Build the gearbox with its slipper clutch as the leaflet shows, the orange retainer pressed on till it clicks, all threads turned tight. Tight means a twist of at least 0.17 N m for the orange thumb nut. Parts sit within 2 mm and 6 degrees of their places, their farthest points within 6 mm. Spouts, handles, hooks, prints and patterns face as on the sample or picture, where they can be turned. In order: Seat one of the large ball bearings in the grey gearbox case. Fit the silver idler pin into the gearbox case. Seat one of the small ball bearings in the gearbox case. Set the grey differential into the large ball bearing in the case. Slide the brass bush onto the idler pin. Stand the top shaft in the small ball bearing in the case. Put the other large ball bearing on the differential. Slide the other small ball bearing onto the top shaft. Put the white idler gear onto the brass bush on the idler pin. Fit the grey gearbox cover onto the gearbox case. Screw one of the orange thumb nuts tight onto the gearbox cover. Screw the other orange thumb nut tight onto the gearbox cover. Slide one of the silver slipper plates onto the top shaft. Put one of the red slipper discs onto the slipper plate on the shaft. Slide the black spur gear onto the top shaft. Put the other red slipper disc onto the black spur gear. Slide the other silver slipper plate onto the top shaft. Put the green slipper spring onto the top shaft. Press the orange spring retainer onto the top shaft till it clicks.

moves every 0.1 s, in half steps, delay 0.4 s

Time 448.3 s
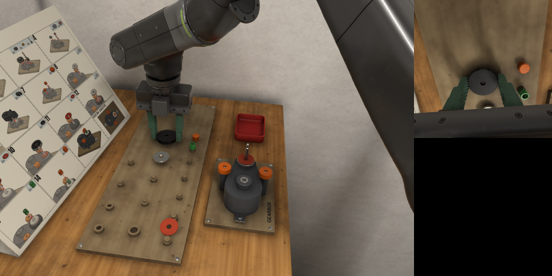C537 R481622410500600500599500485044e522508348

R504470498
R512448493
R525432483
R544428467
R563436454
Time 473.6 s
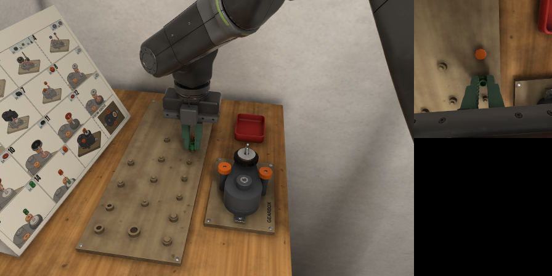C537 R496621401500600500599500485012e529498343

R548426461
R563440450
R569454444
R569468444
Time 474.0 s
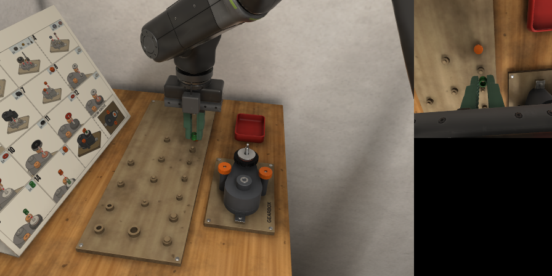C537 R497612400500600500599500485012e533492339

R565482448
R555496457
R540506466
R523514481
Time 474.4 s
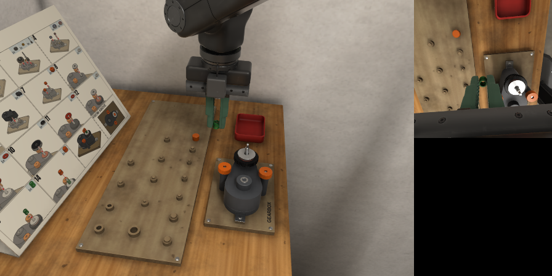C537 R511598388500600500599500485012e548478326

R510516493
R502510498
hold
hold
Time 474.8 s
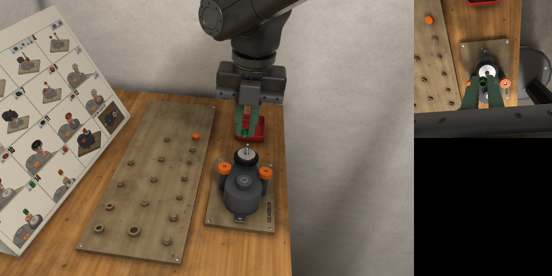C537 R521597381500600500599500485012e553475321

hold
R502500498
R502502498
R502504498
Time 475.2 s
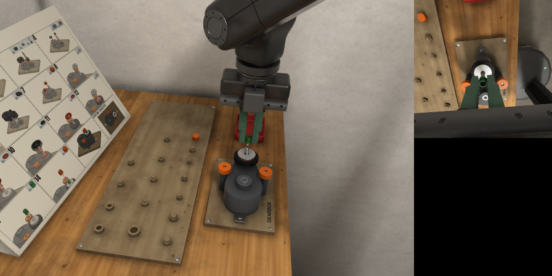C537 R522599380500600500599500485012e553475322

R500506500
R500510500
R500512498
R502516498
R502516498
R502516498
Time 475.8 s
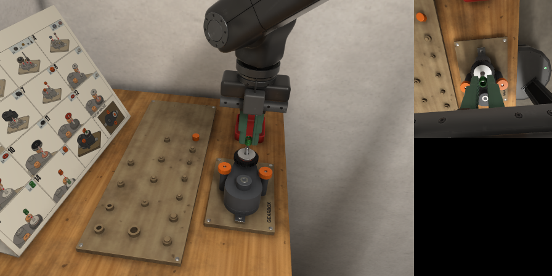C537 R522600380500600500599500485012e552475322

R500514498
R500508498
R502504498
hold
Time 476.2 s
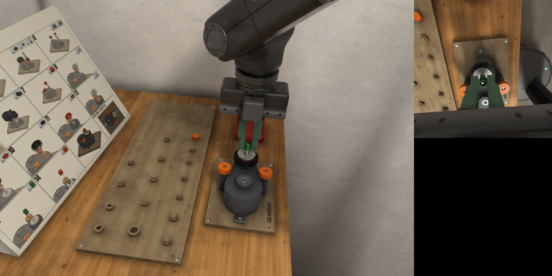C537 R522604380500600500599500485012e550477325

hold
hold
R500500500500500500510
R500500500500500500508
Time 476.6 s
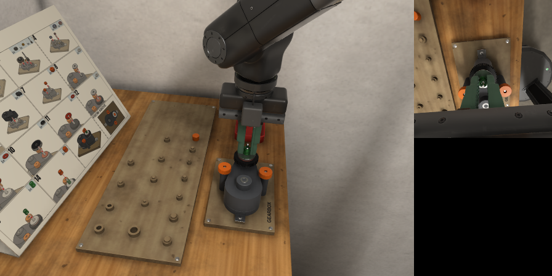C537 R522606380500600500599500485012e549478325

hold
R502500498
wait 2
R502492498
R502480498
R500468500500500500508
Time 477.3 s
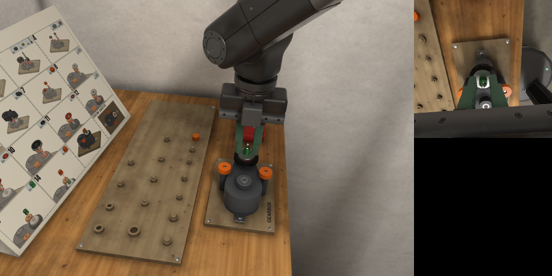C537 R522606380500600500599500485020e549478326

R498460504
R485464519
R468476540
R452494561
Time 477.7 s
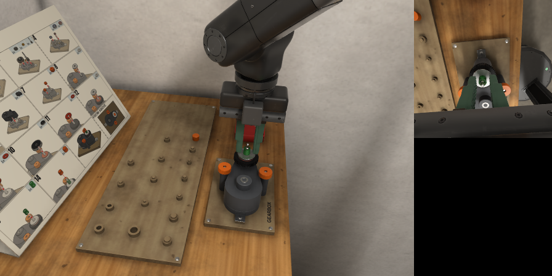C537 R522605380500600500599500485020e550477325

R444510575
R439522579
R441532577
R448542569
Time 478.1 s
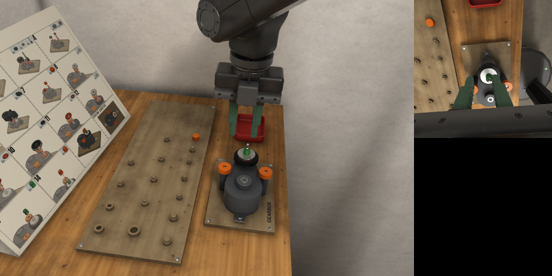C537 R519598384500600500599500485028e551477324

R454552559
R467554542
R481552525
R491542512
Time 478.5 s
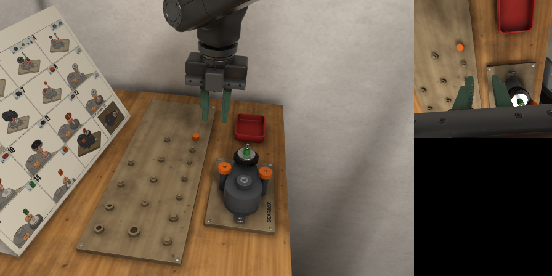C537 R504603403501600499599499485028e538490340

R498528504
R500514500
R502506498
hold
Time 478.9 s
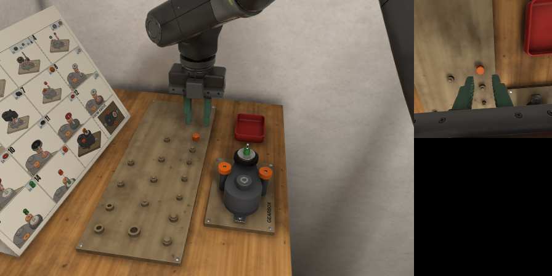C537 R498614411501600499599499485028e532498347

R502498498
hold
hold
R500506498
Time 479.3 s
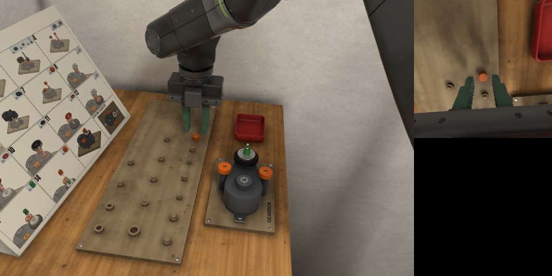C537 R497618412500600500599500485028e531501348

R500512498
R500516498
R502518498
R502514498
R502506500
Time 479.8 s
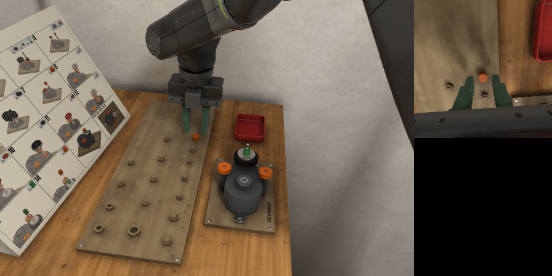C537 R497619412500600500599500485028e531501348

R500502500
R500500498500500502480
hold
hold
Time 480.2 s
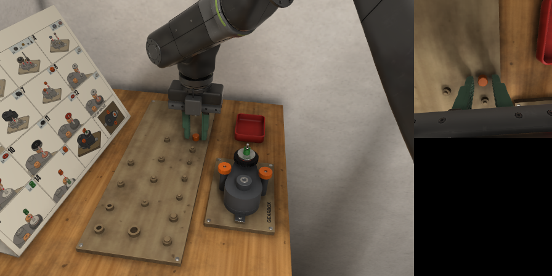C537 R497623412500600500599500485028e530503350

R502498500
hold
hold
R502496498
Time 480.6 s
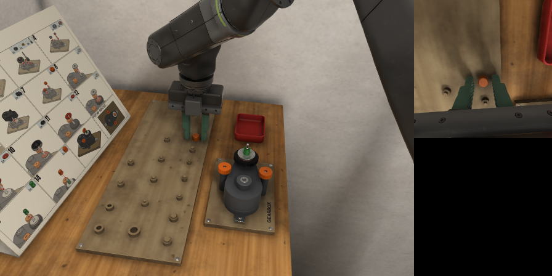C537 R497623412499600500599501485028e530503350

R502486498
R502470496
R507444490
R517424479
R533420458
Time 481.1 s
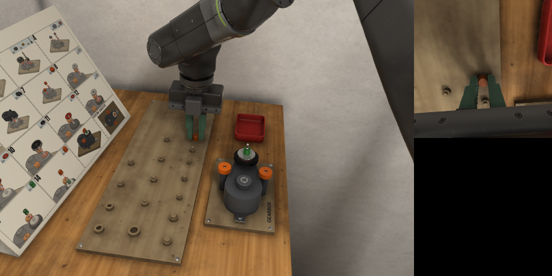C537 R497623412499600500599500485015e530503350

R548426441
R556440427
R561454421
R563468422
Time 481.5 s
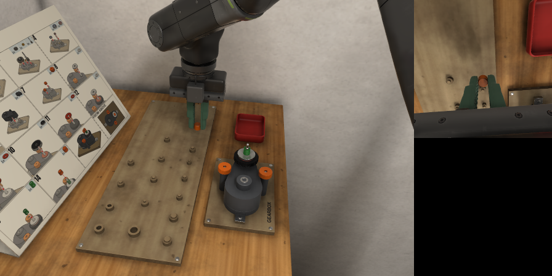C537 R499612410499600500599501485015e534496345

R561480423
R550494435
R537504450
R522512471
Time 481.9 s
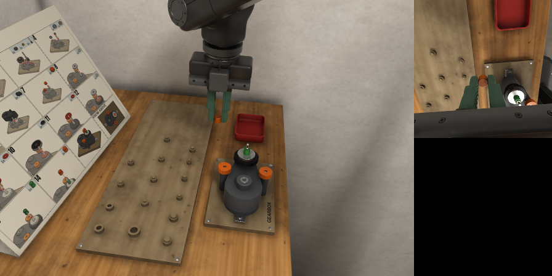C537 R510599395499600500599501485015e545482331

R511514487
R504512496
hold
hold
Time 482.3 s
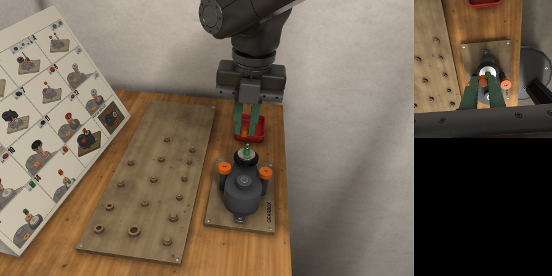C537 R521597380499600500599501485015e553475321

hold
hold
R500500498
R500504498
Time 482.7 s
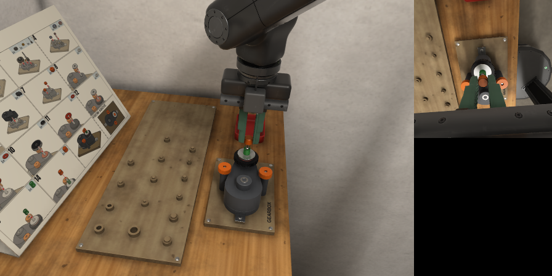C537 R522599380499600500599500485015e553475322

R500506498
R500508498
R502508498
R502508500
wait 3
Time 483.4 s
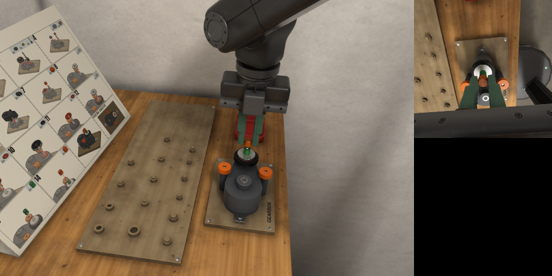C537 R522601380500600500599500485015e552476323

R500500498502500500510
R500500498502500500506
hold
hold
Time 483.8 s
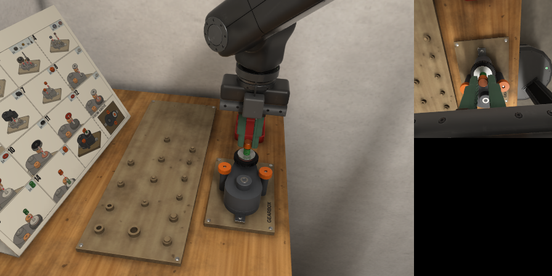C537 R522602380499600500599501485015e551476323

hold
hold
R502496498
R502490498
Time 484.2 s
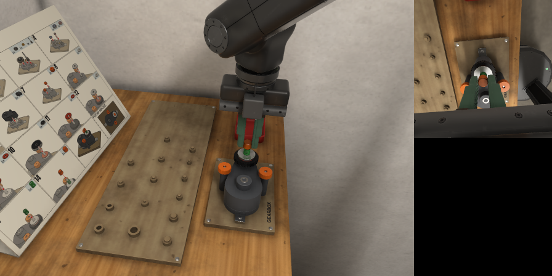C537 R522602380499600501599501485024e551476323

R502486500
R502486500
R502490498
R500494498
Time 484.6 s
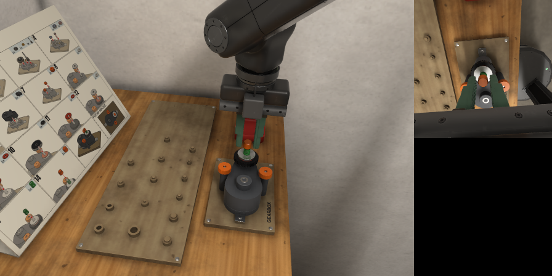C537 R522602380499600500599501485021e552476323

hold
hold
R502500498500500500479
hold
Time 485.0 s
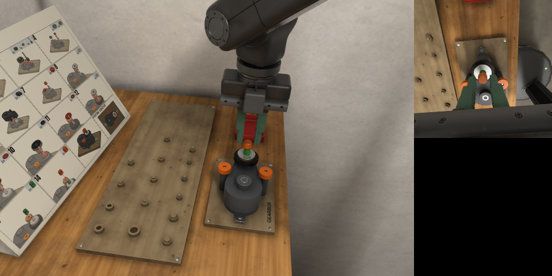C537 R522599380499600500599501485021e553475322

hold
hold
hold
hold
R502500500
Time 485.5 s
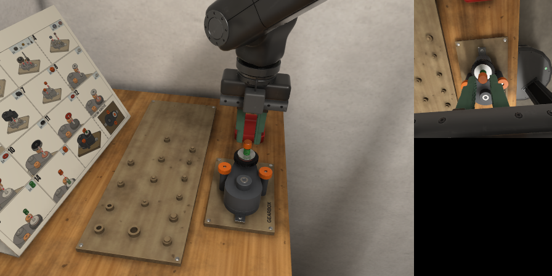C537 R522599380499600500599501485008e553475322

R502506500
R500510498
R500510498
R500514498
R500518498
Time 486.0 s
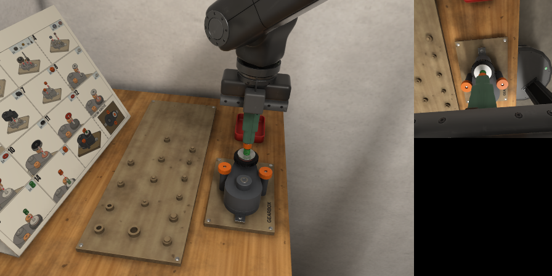C537 R522600380499600500599501485000e553475322

R500518498
R500518498
hold
hold
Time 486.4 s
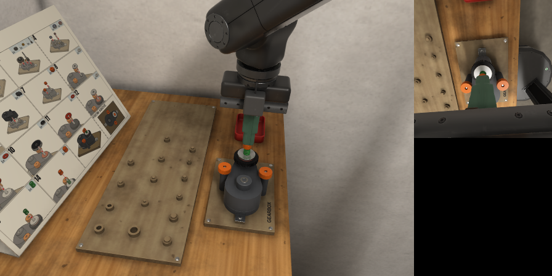C537 R522601380499600501599501485000e552475322

R500512498
R500504498
R500500498
R500494498498500500523
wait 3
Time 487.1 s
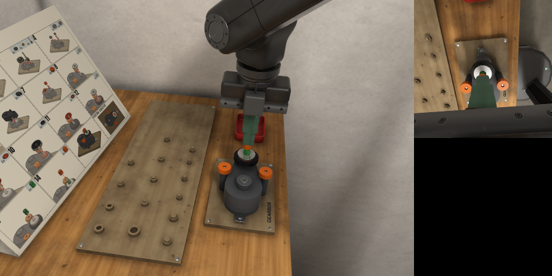C537 R522600380500600501599501485000e552475322

hold
hold
hold
R502504498
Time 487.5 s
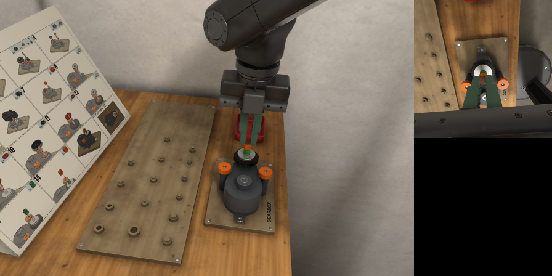C537 R522600380500600500599500485019e552475322

R502508500
R502510500
R500508498
R500504498
hold
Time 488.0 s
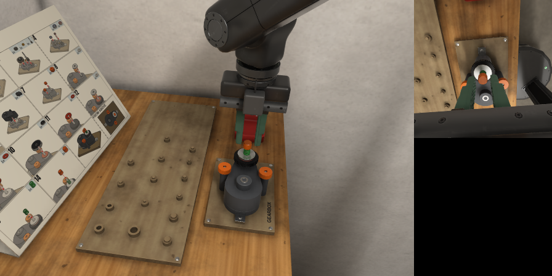C537 R522601380500600500599500485023e552475322

R502498498502500500477
hold
R502500498500500500500
hold
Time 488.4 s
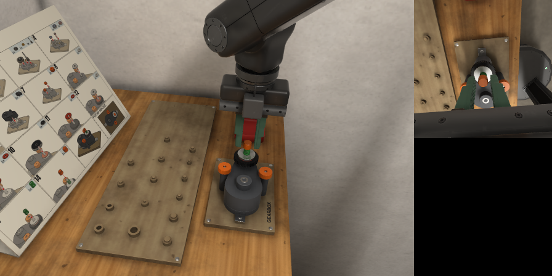C537 R522602380500600500599500485023e551476323

hold
hold
hold
R500498498
